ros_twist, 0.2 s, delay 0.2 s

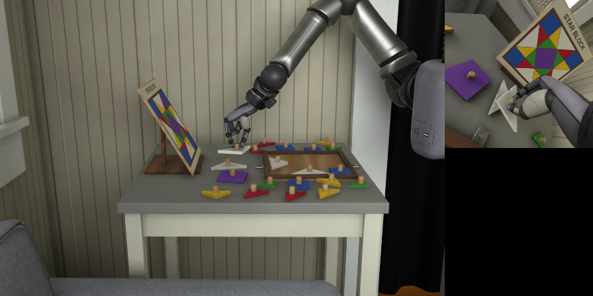R 517 -236 67, 0 1 -100, 94 -33 0, 3, tips 12 28 104, 13 49 105, 6 38 53, -9 36 47. Base. Camera 784 1009 406, -17 -95 -27, -98 19 -2

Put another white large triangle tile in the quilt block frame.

twist: {linear: {x: -0.002, y: 0.001, z: 0.001}, angular: {x: 0.00, y: 0.00, z: 0.00}}
gripper: {position: 0.000}
thumb: {thumb_x: 0.000, thumb_y: 0.000, thumb_z: 0.000}
index: {index_x: 0.000, index_y: 0.000, index_z: 0.000}
middle: {middle_x: 0.000, middle_y: 0.000, middle_z: 0.000}
ring: {ring_x: 0.000, ring_y: 0.000, ring_z: 0.000}
cmd_vel: {linear: {x: -0.075, y: 0.169}, angular: {z: -0.48}}
